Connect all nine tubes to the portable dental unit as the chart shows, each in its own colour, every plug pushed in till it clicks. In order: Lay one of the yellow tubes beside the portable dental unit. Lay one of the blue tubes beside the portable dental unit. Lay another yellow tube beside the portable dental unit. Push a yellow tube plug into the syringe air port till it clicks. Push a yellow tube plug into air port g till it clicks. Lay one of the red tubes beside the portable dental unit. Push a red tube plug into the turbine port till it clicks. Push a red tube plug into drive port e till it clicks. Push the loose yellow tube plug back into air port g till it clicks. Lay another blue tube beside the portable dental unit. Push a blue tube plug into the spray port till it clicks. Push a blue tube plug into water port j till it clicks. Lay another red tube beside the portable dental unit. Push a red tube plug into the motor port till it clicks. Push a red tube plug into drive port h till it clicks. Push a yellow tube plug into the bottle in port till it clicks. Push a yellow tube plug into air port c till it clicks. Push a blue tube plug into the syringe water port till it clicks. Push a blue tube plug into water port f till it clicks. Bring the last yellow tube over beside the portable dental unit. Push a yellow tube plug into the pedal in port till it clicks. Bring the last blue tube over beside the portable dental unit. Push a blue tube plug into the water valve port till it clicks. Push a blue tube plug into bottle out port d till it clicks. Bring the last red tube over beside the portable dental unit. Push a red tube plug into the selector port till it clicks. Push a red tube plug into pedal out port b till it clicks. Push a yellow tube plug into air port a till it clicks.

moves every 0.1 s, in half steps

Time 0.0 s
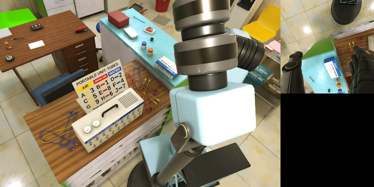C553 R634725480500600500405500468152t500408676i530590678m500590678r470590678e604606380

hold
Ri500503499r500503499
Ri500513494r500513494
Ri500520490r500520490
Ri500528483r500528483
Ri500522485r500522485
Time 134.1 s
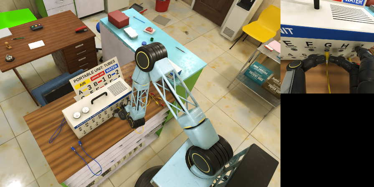C553 R488794430457560568580490560006t500484659i530594676m500513661r470594677e525640406

R493500510500502500500t500513492m500480488
Rt500515491m500478486
Rt500516490m500476484
R496500507t500517489m500475483
hold
hold
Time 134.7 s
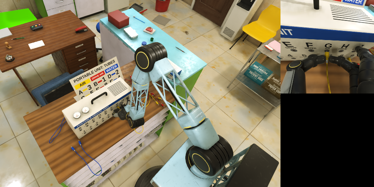C553 R487795431458560568580490559006t500484659i530595676m500513661r470595676e524640405

R499500504
R500500503t500513492m500480488
Rt500504498m500493497
Rt500499500m500500501
R500500503m500501500
Rt500498500
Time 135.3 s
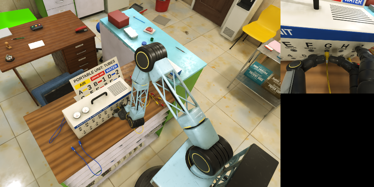C553 R487795431458560568580490559006t500484659i530595676m500513661r470595676e524641406

Rm500502500
Rt500496500m500504500
hold
hold
R500500500500500500500
Ri500501500
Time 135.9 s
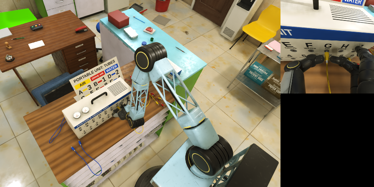C553 R487794431458560568581490558014t500480659i530594676m500517661r470595676e524641406

R506500494500496500500
R512500487499492499500
R515502484499490499500i500505497r500505497
R511506486499492499500t500501499i500516491m500500499r500516491
R505514491i500518489r500520488
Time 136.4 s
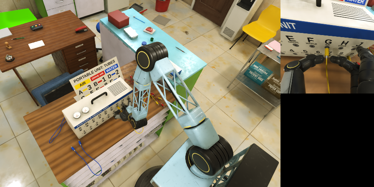C553 R490795428455561565577489563015t500479659i530601673m500517661r470600673e526641407

R503520497500498500500i500519488r500519488
R503514500i500514490r500512492
Ri500510492r500509494
Rr500506495
Rt500502500i500503497m500498500r500504496
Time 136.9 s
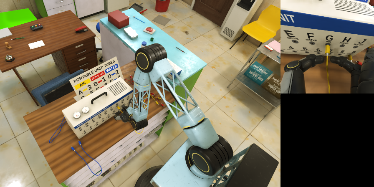C553 R490798427455561565577489563014t500480658i530621660m500517660r470622659e525644408

Rt500501500m500499500
Rt500504498i500502498m500494497r500499501
Rt500501500i500504496m500499500r500501499
Rt500501499i500504496m500498499r500501500
Rt500506497i500502498m500491496r500496503
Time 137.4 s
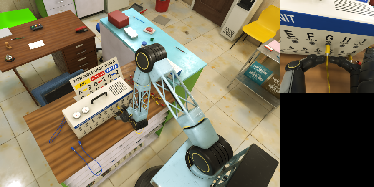C553 R490798428455561565577489563008t500482657i530620661m500514659r470624657e525644408

Rt500501500i500505496m500500501r500501500
Rt500501500i500505496m500499500r500501500
R499500501t500499502m500504503r500503498
R494500506i500503497
R493500510t500501501m500500501
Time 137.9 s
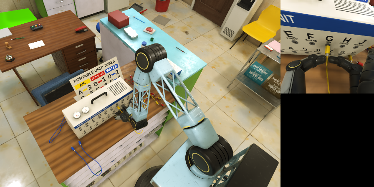C553 R490798428454561565577489563006t500484658i530624658m500513660r470625657e525644408

R493498510t500505500m500495500
R492496509t500502500
R490496510t500500499m500499501
R488498513t500506496i500497502m500493496r500498501
R486498514t500512493i500493506m500485492r500495504
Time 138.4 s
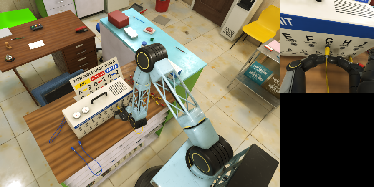C553 R489798429455561565577489563002t500484658i530624658m500510658r470624658e525643408

R486498514t500517490i500492506m500479488r500493506
R486498514i500492506r500492506
Ri500492506r500492506
Ri500492505r500492506
Ri500492505r500492505
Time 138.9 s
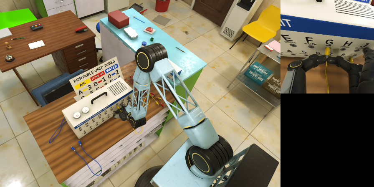C553 R488798430455561565576489564000t500487658i530612667m500508656r470613666e525643408

Rt500514491i500494504m500482490r500493504
R494496506t500510493i500501500m500488494r500500499
R497496503t500504497i500510493m500497500r500511492
R499496501t500495500i500515489m500508504r500514490
Rt500491500i500514490m500512504
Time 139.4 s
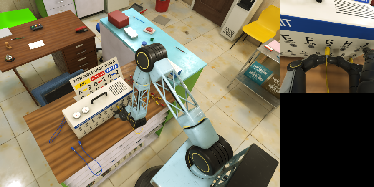C553 R488798430455561565576489564001t500485658i530615664m500509657r470616663e525643408

Rt500491500m500513504r500507495
Rt500494500i500504497m500512503r500505496
Rt500498500m500510503
Rm500506502
R505498491m500498500r500501499
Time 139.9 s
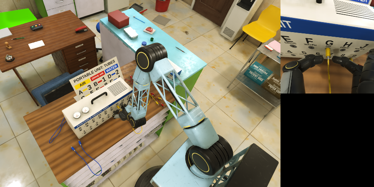C553 R488797431454561565577489563023t500478658i530625657m500524661r470624657e525643408

R510496484t500503500m500497499
R508498489t500505500m500494499
Rm500494499
R500500500m500495500
Rt500502500m500495500
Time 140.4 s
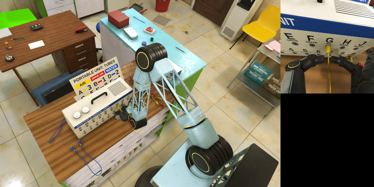C553 R489797428455561565577489563012t500482658i530625657m500517660r470625657e525643408

Rt500498500m500499500
Rt500503498i500498501m500494497r500497503
Rt500500501i500500499m500499500r500501500
Rt500501499i500500499m500497499r500500501
Rt500506497i500497503m500490495r500496503
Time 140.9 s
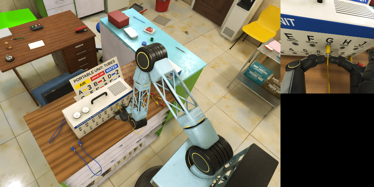C553 R489797428454561565577489563007t500483658i530623657m500514659r470625657e525643408

Rt500501500i500501500m500499500r500500499
R496500504t500504499i500498502m500494498r500498502
R490500510t500499502i500502498m500503502r500503497
R489500512t500503501
R490500510t500503501
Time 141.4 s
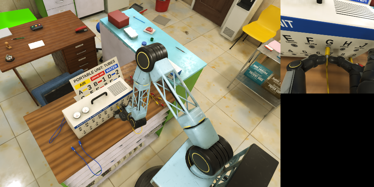C553 R488797430455561565577489564002t500486656i530624658m500512659r470622660e526643408

R492500511t500503501
R492502514t500500502m500501501
R489502517t500502499i500497503m500492497r500503497e497498497
R488502519500500500500t500507496i500493506m500483491r500500499e496496496
Rt500511493i500493506m500477486r500497503
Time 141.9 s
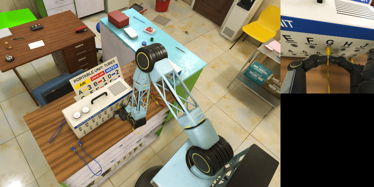C553 R488797430454561565576489564002t500488655i530622659m500514658r470617663e525643407

R488500519i500492506m500477487r500495504
Ri500492506r500495504
Ri500492506r500495504
R490500516t500511494i500494504
R497500506t500506497i500500499m500484492r500502499
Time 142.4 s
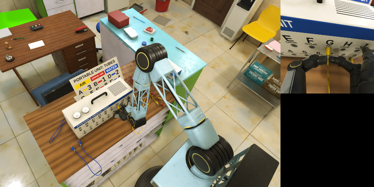C553 R488797430454561565576489564002t500488655i530611668m500514658r470610669e525643407

R508496494t500495501i500509493m500498498r500507494
R515480481t500488503i500514489m500508501
R518462473499500499500t500487503i500512491m500511501r500514489
R516448471494500497500t500490502r500515488
R511442474489500495500t500495500
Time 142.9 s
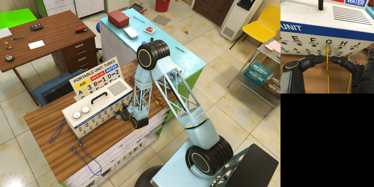C553 R491790425455562564576490564021t500477658i530624657m500521659r470620661e527635405

R509436473480500489500m500501501r500504496e562398471
R509434470474500486500e590392476
R511432469471500484500e598392470
R511432469470500482500t500500501e590396456
R508434469469498484500e564400434
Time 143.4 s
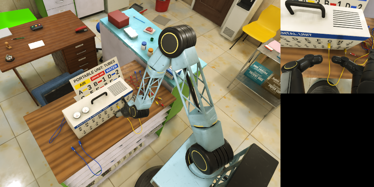C553 R494773416464580548576495565024t500475658i530625657m500522660r470624657e548607396

R508438469470498485500e535408412
R505450474476500488500e514430416
R503464483483500492500
R501480493490500493500
R501492499
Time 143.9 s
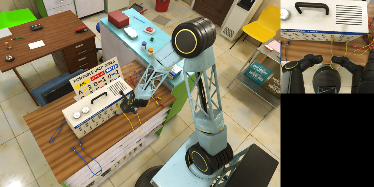C553 R496761410472590533575500566024t500475658i530625657m500522660r470624657e553591378

hold
hold
hold
R510504513507498501500t500503500m500497500
R523508525516496501500t500504498i500498501m500494497r500498502
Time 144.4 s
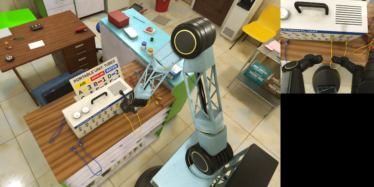C553 R497761411472590534575498566023t500475658i530625657m500522660r470624657e553591378

R536512540524496501500t500501500i500500499m500499500r500501500
R542516549533496501500t500502499i500501500m500497499r500500501
R545518551537496502500t500505498i500497503m500491497r500495504
R546520556537496502500t500499500i500501500m500500501r500500499
R549520556538496501500t500500501r500502498
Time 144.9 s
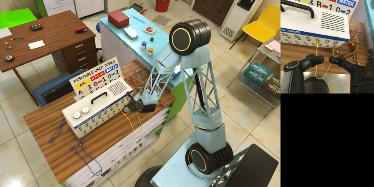C553 R508765425470577557572480566011t500480657i530623659m500514658r470621660e554600391

R548522557538496501500
R543532553538498501500m500503501e457586562
R539546549535500501500e415598543
R522570535523500500500e389608523
R500590520511500500500e404616524
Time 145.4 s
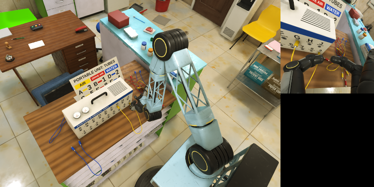C553 R518776439468557575570461560018t500478658i530625657m500519660r470625657e539623404

R492602511e436620535
R492606509503502500500
R490604507
R487600507
R489578514
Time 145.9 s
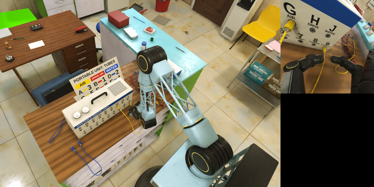C553 R515804442468555577571459558018t500478658i530625657m500520660r470625657e527654413

R491548521
R495524517
R496510507
R499504501
R500500500
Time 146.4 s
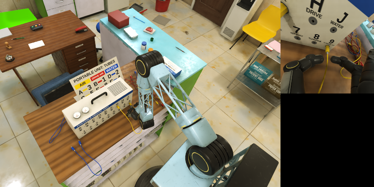C553 R514811446469555577571459558018t500478658i530625657m500520660r470625657e526661415

hold
hold
R497500503
R494500506
R494500506
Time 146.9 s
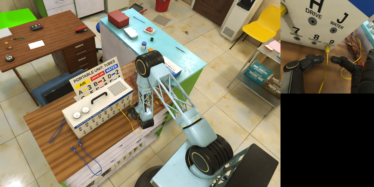C553 R513811446469555577571460558018t500478658i530625657m500520660r470625657e526661415

hold
hold
hold
R502508507t500501499m500499499
R503518511t500504499i500498501m500495498r500498502
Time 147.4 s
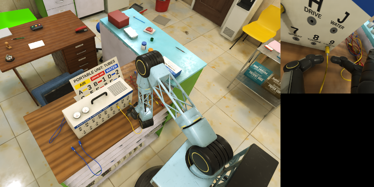C553 R513813447469556577571459558017t500479658i530625657m500519660r470625657e526661415

R504522513t500502500i500499500m500498500r500500501
R504518510t500502499m500497499r500499501
R503510506t500505497i500495504m500492496r500495504
Rt500500499i500501499m500499500r500500499
R500500500t500499501i500502499m500502502r500505496
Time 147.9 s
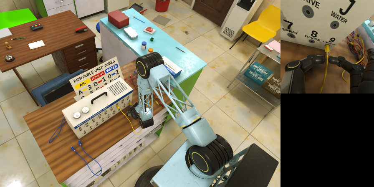C553 R514816449468555577571459558007t500482656i530622659m500513658r470618663e527665417

Rt500499502i500504497m500502503r500507494
Rt500499501m500501501
Rt500503499i500497502m500494497r500502498
Rt500502500i500499500m500499500r500502498
Rt500502500m500497499r500501499
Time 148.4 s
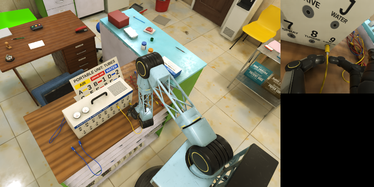C553 R514816449469555577571460558006t500483657i530623658m500513659r470622659e527665417

Rt500506498i500497503m500492497r500499501
Rt500499501i500502499m500501501r500502498
R494500506t500500501r500503497
R490500510t500500501m500501502
R490500510t500504501m500496501
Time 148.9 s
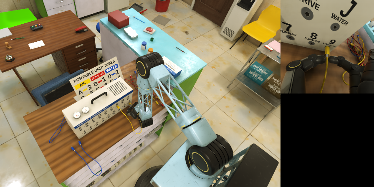C553 R512816451469556577571460558004t500485657i530625657m500512660r470621660e527665417

R493500507t500505500
R493498510m500499500
R492500511t500501499i500499501m500495497r500503497
R490500513t500507496i500494505m500486492r500500499
R489500514t500511493i500493506m500478486r500496503
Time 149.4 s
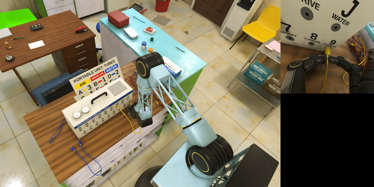C553 R512816451469556577570460558000t500487656i530622659m500511659r470619662e527664417

R489498514t500513493i500493506m500476485r500494505
Rt500513493i500492506r500494504
Ri500492506r500496503
Ri500492506r500496502
R492498511i500494504m500477486r500495503
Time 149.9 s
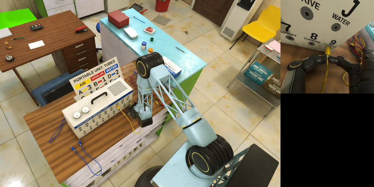C553 R512816451468556577570460559000t500488656i530611668m500510659r470609669e527664417

R501496499t500507496i500500499m500484491r500501499
R511490483t500497500i500510493m500499498r500511492e496498496
R514474469500500500500t500490501i500515489m500511500r500514490e491478489
R512454462497500497500t500489501i500512490m500513500r500512490e501454487
R505438472490498493500t500490501m500512501r500508493e527418490
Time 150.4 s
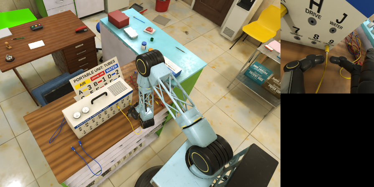C553 R514809445469557576570460559017t500479657i530621660m500519659r470621660e527659415

R500434489483496489500t500496501i500504496m500505501e536390482
R501434499480494486500i500503497e535380470
R499436499478494485500i500503497m500499500
R500438500476494485500i500503497
R500434503474494484500i500503497
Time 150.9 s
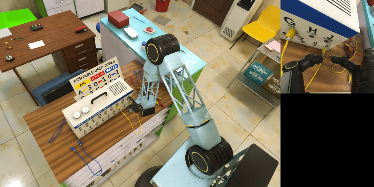C553 R514792444473574562561464570022t500476658i530619662m500521660r470625657e536629407

R501432504473492485500i500503497
R500430503471492484500i500503497
R502426510470492482500i500503497
R499424518470490482500
R499428530470486482500i500505496
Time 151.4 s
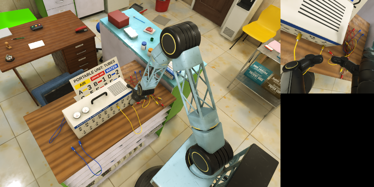C553 R514773446481590538550475583022t500476658i530616665m500521660r470625657e546603390

R498432545471484484500
R496442571473482485500
R496454593477478486500i500505496
R495474609486478492500i500505496
R495490615491480497500
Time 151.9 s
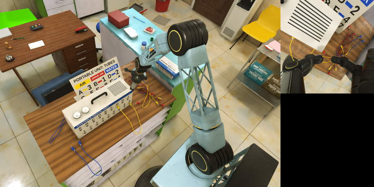C553 R513761468486598517531488594022t500476658i530623658m500521660r470625657e552601392

R495498615494480497500
R495500612496480499500i500502498
R494502610497480500500
R495502612499482501500
R495502612499482501500
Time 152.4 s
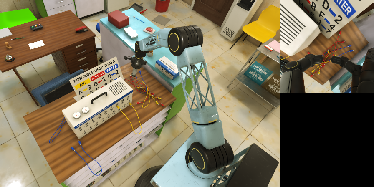C553 R511761498485598510512492599022t500476658i530623659m500521660r470625657e558618409

R494508610499482501500
R495524603499482507500
R498542595499482513500
R500568575499486518500
R498590554498490526500
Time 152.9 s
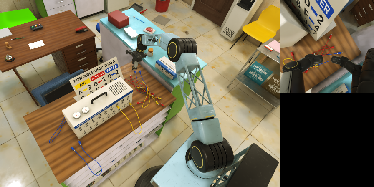C553 R510773523475597504497495600022t500476658i530623659m500521660r470625657e565645427

R499606530499496530500
R503612511499500533500
R503612500499500533500
R503608497499500530500
R501588496499500524500
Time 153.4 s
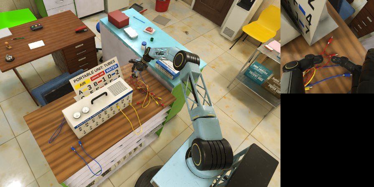C553 R510801526450587500495497600022t500476658i530623659m500521660r470625657e581675438

R500562497500502520500
R499534499
R500514497500500506500
R499504499500500503500
hold
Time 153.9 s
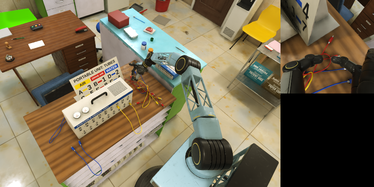C553 R510808526444583501496496600022t500476658i530623659m500521660r470625657e586685439

R499500499
hold
hold
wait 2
R500500497
hold
